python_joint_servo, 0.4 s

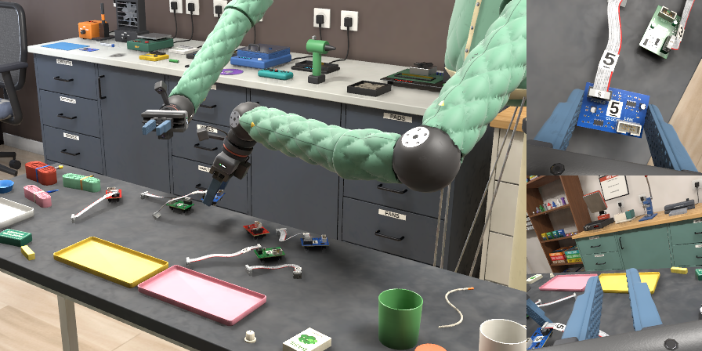R joints 84 36 -126 77 -124 -49 28, 917 -115 991, 35 93 3, 94 -35 -2, 25. L joints 51 34 -75 101 41 -68 39, 784 40 870, 39 -20 -90, -46 -89 -1, 59. Torso joints 836. Camera 942 1724 1521, -15 -93 -34, -99 16 0
right.servo_j([1.463, 0.626, -2.207, 1.347, -2.160, -0.858, 0.497])
right.gripper.move(0.025)
left.servo_j([0.895, 0.591, -1.308, 1.766, 0.711, -1.181, 0.689])
left.gripper.move(0.059)
torso.move(0.836)

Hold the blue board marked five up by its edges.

right.servo_j([1.463, 0.625, -2.207, 1.347, -2.161, -0.858, 0.498])
left.servo_j([0.839, 0.610, -1.327, 1.769, 0.657, -1.133, 0.705])
left.gripper.move(0.049)
